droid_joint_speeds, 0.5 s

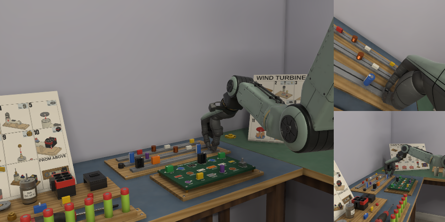R joints 45 25 81 11 -65 -15, 592 -439 785, 7 -3 -100, 85 -51 7, 3, tips 20 40 149, 21 72 150, 8 53 90, -13 48 79. Torso joints 591. Base. Camera 130 513 1104, 56 -81 -18, -83 -56 -4

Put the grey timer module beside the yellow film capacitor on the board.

[-0.02, -0.06, 0.24, -0.03, -0.18, 0.06, 1.00, 0.002, 0.022, -0.008, 0.003, -0.021, -0.008, 0.000, 0.000, -0.007, 0.000, 0.000, -0.008, 0.000, 0.000, 0.000, 0.000]
